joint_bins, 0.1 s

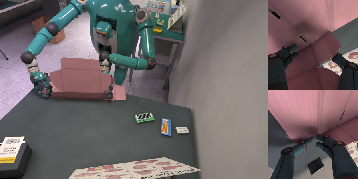R joints 63 31 -45 46 88 -56 -96, 653 -120 822, 29 55 -78, -35 82 45, 11, tips 0 -13 145, 12 15 147, -12 15 146. L joints 44 36 -46 109 16 -98 -44, 506 186 841, 55 23 -80, 8 94 32, 87, tips 0 53 145, 12 -52 146, -12 -51 146. Torso joints 486. Base. Camera 1112 538 1558, -71 -18 -68, -35 93 12

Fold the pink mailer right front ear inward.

121 136 126 147 119 135 148 32 128 127 129 128 128 128 128 128 128 128 128 128 128 128 128 128 185 128 128 128 128 128 128 128 128 128 128 128 128 128
